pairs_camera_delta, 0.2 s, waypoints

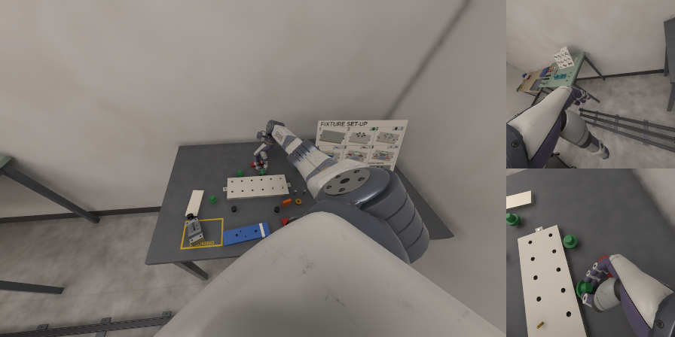R 48 1 902, 13 98 12, -72 1 70, 17, tips 15 29 124, 23 61 125, 6 61 125, -10 41 57, -21 41 52. L -561 335 30, 0 64 77, 71 54 -45, 96, tips 15 12 123, 21 -106 124, 4 -106 125, -13 -107 122, -28 -104 102. Base. Head -45 50. Camera 722, 0 -64 -77

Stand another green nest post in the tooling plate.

R: position x=+0 y=-5 z=-6 grip=-15 thumb thumb_x=+1 thumb_y=+11 thumb_z=-3 index index_x=-1 index_y=-5 index_z=-1 middle middle_x=+0 middle_y=-4 middle_z=-2 ring ring_x=+0 ring_y=+0 ring_z=+0 little little_x=+0 little_y=+1 little_z=-1 | base forward=+0 left=+0 turn_left=+0.0 | head pan=+0.1 tilt=+0.0
